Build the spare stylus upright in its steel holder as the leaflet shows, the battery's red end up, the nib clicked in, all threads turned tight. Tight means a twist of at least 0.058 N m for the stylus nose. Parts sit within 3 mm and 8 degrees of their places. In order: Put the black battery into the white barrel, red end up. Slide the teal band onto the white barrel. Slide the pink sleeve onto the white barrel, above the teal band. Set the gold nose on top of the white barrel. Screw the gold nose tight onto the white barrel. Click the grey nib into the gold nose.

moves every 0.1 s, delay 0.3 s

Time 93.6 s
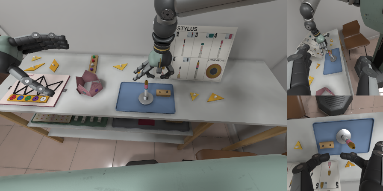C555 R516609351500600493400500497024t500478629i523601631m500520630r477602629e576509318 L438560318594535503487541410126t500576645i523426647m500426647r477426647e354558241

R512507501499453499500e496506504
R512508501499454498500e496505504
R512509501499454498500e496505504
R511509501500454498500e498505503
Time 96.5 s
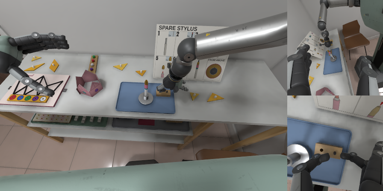C555 R533641357497597524598498521024t500478629i523601630m500520630r477602629e595531319 L438560318594535503487541410126t500576645i523426647m500426647r477426647e354558241

Rt500502499i500501499m500496499r500499501
Rt500500501i500502498m500502502r500502498
Rm500500501
Rt500503501m500497501r500501499
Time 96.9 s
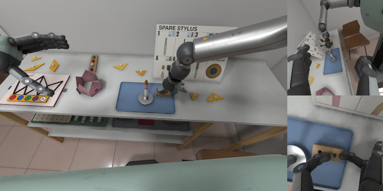C555 R533644357497597524598498521018t500480628i523600631m500516629r477602630e595533320 L438560318594535503487541410126t500576645i523426647m500426647r477426647e354558241

Rt500505500m500495500
Rt500505500m500495500
Rt500504500m500495500
Rt500504500m500495500
Rm500495500
Rt500504500m500495500
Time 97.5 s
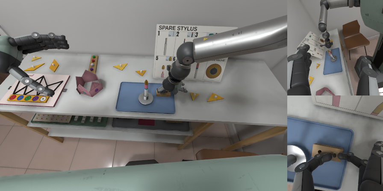C555 R533644357497597524598498521011t500484629i523600632m500513630r477603629e595533320 L438560318594535503487541410126t500576645i523426647m500426647r477426647e354558241

Rt500500499m500498499
Rt500502497i500500499m500495496r500496503
Rt500504496i500497503m500492494r500494505
Rt500505496i500494505m500491494r500494505
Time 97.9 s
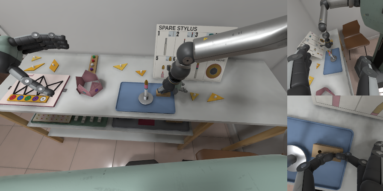C555 R533644357497597524598498521004t500487629i523600632m500508631r477603629e595533320 L438560318594535503487541410126t500576645i523426647m500426647r477426647e354558241

Rt500506497i500494505m500491495r500494505
Ri500494504r500494505
Ri500495503r500493505
Ri500496503r500493504
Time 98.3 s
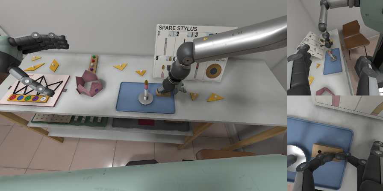C555 R533644357497597524598498521003t500487628i523597635m500508630r477598633e595533320 L438560318594535503487541410126t500576645i523426647m500426647r477426647e354558241

Ri500494504r500493504
R501498499r500493504
R501492499i500499501r500493504
R501484499i500500499r500493504
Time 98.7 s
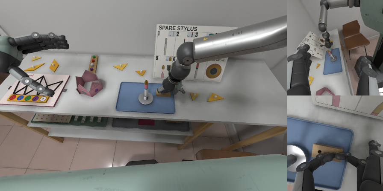C555 R533644357497597524598498521003t500487628i523590639m500508630r477589639e595533320 L438560318594535503487541410126t500576645i523426647m500426647r477426647e354558241

R500472499i500501499r500493503
R498462499500499500500
R496457497i500496502
R492455496500498500500
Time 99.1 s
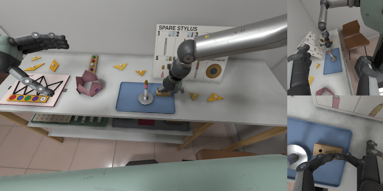C555 R533641357497597524598498521003t500487628i523586642m500508630r477582643e595531319 L438560318594535503487541410126t500576645i523426647m500426647r477426647e354558241

R485456494e492473494
R479459492500498500500i500496502e484475497
R471464490e478478500
R466472487499498500500e472482503
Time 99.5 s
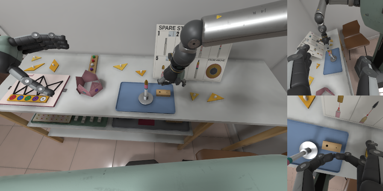C555 R530621356496597525597498523003t500487628i523583643m500508630r477577645e596519315 L438560318594535502487541410126t500576645i523426647m500426647r477426647e354558241

R462479486
R461485486500499500500
R467494488500499500500
R478501492
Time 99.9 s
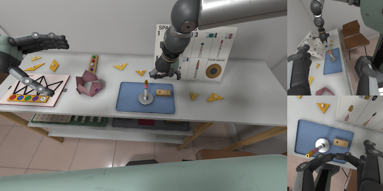C555 R519608352495597524597498526003t500487628i523580644m500508630r477577645e588511315 L438560318594535503487541410126t500576645i523426647m500426647r477426647e354558241

R490505496
R498505498
hold
hold
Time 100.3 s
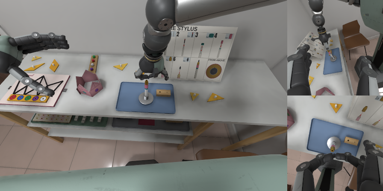C555 R504605347496597524596498527003t500487628i523580645m500508630r477577645e575509318 L438560318594535503487541410126t500576645i523426647m500426647r477426647e355558241

hold
hold
hold
hold
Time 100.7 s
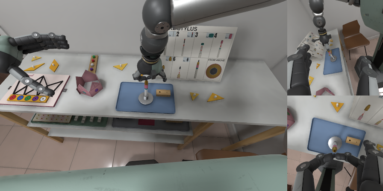C555 R503606347495597524596498527003t500487628i523580645m500508630r477577645e575509318 L438560318594535503487541410126t500576645i523426647m500426647r477426647e354558241

hold
R501500500
R501500502
R501501503
R501502503
R501503502
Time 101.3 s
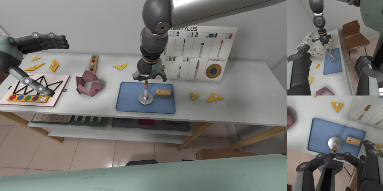C555 R504606348495597524596498527003t500487628i523580645m500508630r477577645e575510318 L438560318594535503487541410126t500576645i523426647m500426647r477426647e354558241

R501504500
R501504499
R501504499
R501503499
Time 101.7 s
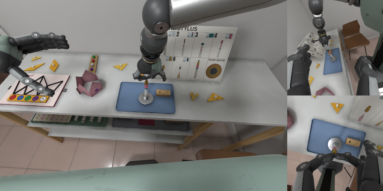C555 R504607349495597524596498527003t500487628i523580645m500508630r477577645e575510319 L438560318594535503487541410126t500576645i523426647m500426647r477426647e354558241

hold
hold
R501501499t500510495i500501499m500484490r500503499
Rt500515491m500477482
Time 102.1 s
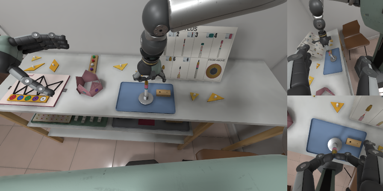C555 R503609349495597524596498527003t500487628i523580645m500508630r477577645e575511319 L438560318594535503487541410126t500576645i523426647m500426647r477426647e354558241

R501502499t500516490i500499500m500476481r500502500
R501503499m500475480r500499500
R501504499i500498501r500498501
R502505499
R502506499
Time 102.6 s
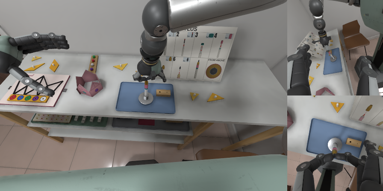C555 R503609349495597524596498527003t500488628i523580644m500508630r477580644e574512320 L438560318594535503487541410126t500576645i523426647m500426647r477426647e354558241

R502507499
hold
hold
hold
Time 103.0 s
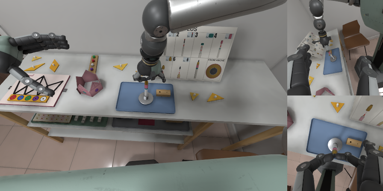C555 R503610349495597524596498527003t500488628i523578645m500508630r477578645e575512320 L438560318594535503487541410126t500576645i523426647m500426647r477426647e354558241

R502505499
R502503499t500512493m500480486
R502501499t500504498m500492496
R502500499t500499500m500499500
Rm500501500
R501498499t500499500
R501493499t500499500m500502500
R501486499t500497500m500503500
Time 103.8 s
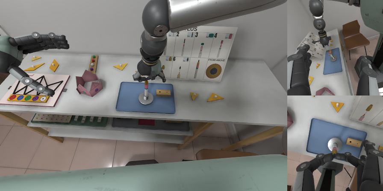C555 R503609349495597524596498527003t500487628i523578645m500508630r477578645e575512319 L438560318594535503487541410126t500576645i523426647m500426647r477426647e354558241

R501476498500499501500t500493500i500508496m500508500r500508496
R502467497501499502500t500490500i500514492m500511500r500515491e508482488
R506463491502500504500t500488502i500514492m500513501r500519488
R510462483503500505500i500513491r500515490
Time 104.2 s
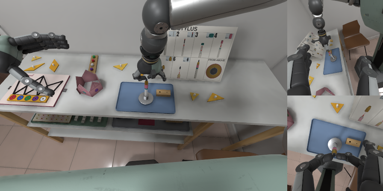C555 R503606349495597524596498527007t500486628i523578645m500510630r477578645e575510318 L438560318594535503487541410126t500576645i523426647m500426647r477426647e354558241

R513468476504500505500t500495501i500511492m500506500r500511492
R514473474503500505500i500509493
R512482478502499504500t500500499i500506495
R509490484r500502498
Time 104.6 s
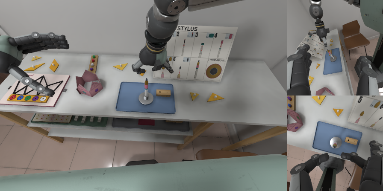C555 R506590344489596527596503528032t500474630i523594635m500523631r477598633e586501310 L438560318594535503487541410126t500576645i523426647m500426647r477426647e354558241

R504496492
Ri500501499
R501499499
hold
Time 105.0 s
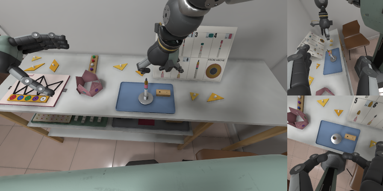C555 R510583337484594530596507529034t500473629i523601630m500525630r477601630e593500306 L438560318594535503487541410126t500576645i523426647m500426647r477426647e354558241

hold
hold
hold
hold
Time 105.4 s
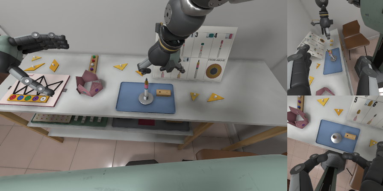C555 R510583336485594530596507528034t500473629i523602629m500525630r477602629e593500305 L438560318594535503487541410126t500576645i523426647m500426647r477426647e354558241

hold
hold
hold
hold
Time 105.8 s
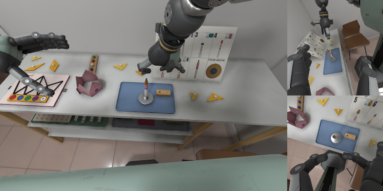C555 R510583336485594530596507528034t500473629i523602629m500525630r477602629e593500305 L438560318594535503487541410126t500576645i523426647m500426647r477426647e354558241

hold
hold
hold
hold
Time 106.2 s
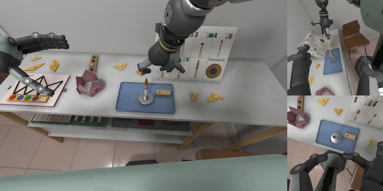C555 R510583336485594530596507528034t500473629i523602629m500525630r477602629e593500305 L438560318594535503487541410126t500576645i523426647m500426647r477426647e354558241

done
